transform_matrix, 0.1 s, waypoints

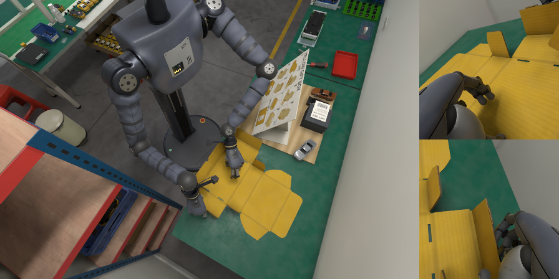R 509 -323 868, -17 12 -98, 83 -51 -20, 28, tips 16 16 107, 16 75 108, 6 44 74, -10 40 66, -22 39 59. L 494 -107 824, 11 -24 -97, -91 37 -20, 54, tips 16 -13 124, 24 -81 125, 6 -81 125, -10 -40 66, -21 -39 59. Base. Camera 648 -332 1815, -32 26 -91, 72 70 -6
right matrix: 0.526 0.834 -0.166 0.509 0.850 -0.513 0.119 -0.323 0.014 -0.204 -0.979 0.868; gripper: 0.028; thumb: 0.016 0.016 0.107; index: 0.016 0.075 0.108; middle: 0.006 0.044 0.074; ring: -0.010 0.040 0.066; little: -0.022 0.039 0.059
left matrix: -0.408 -0.906 0.110 0.494 -0.896 0.375 -0.237 -0.107 0.174 -0.195 -0.965 0.824; gripper: 0.054; thumb: 0.016 -0.013 0.124; index: 0.024 -0.081 0.125; middle: 0.006 -0.081 0.125; ring: -0.010 -0.040 0.066; little: -0.021 -0.039 0.059
base: 0.000 0.000 0.000

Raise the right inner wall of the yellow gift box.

right matrix: 0.533 0.828 -0.174 0.517 0.846 -0.520 0.115 -0.333 0.005 -0.208 -0.978 0.875; gripper: 0.029; index: 0.016 0.076 0.107; ring: -0.010 0.040 0.065; little: -0.021 0.039 0.059
left matrix: -0.407 -0.906 0.118 0.493 -0.897 0.371 -0.241 -0.107 0.174 -0.204 -0.963 0.816; gripper: 0.056; thumb: 0.017 -0.010 0.125; middle: 0.006 -0.082 0.125; little: -0.021 -0.038 0.059
